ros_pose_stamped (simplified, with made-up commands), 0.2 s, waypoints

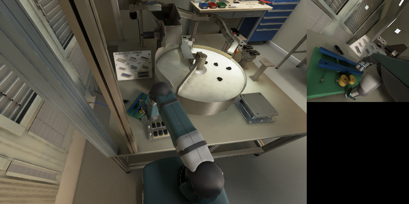R 654 206 36, 41 13 -90, 86 28 43, 70, tips 16 4 125, 24 89 125, 7 89 125. Base. Camera 15 167 919, 62 -5 -79, -8 -100 0
pose: {position: {x: 0.6542, y: 0.2063, z: 0.0358}, orientation: {x: 0.575, y: 0.788, z: 0.178, w: 0.131}}
gripper: {position: 0.0701}
thumb: {thumb_x: 0.0159, thumb_y: 0.0042, thumb_z: 0.1249}
index: {index_x: 0.0235, index_y: 0.0893, index_z: 0.1255}
middle: {middle_x: 0.0068, middle_y: 0.0892, middle_z: 0.1251}
base: {forward: 0.0000, left: 0.0000, turn_left: 0.000}

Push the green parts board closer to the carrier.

pose: {position: {x: 0.6539, y: 0.2066, z: 0.0498}, orientation: {x: 0.575, y: 0.788, z: 0.179, w: 0.131}}
gripper: {position: 0.0698}
thumb: {thumb_x: 0.0168, thumb_y: 0.0047, thumb_z: 0.1251}
index: {index_x: 0.0235, index_y: 0.0895, index_z: 0.1255}
middle: {middle_x: 0.0067, middle_y: 0.0894, middle_z: 0.1251}
base: {forward: 0.0001, left: 0.0000, turn_left: 0.001}
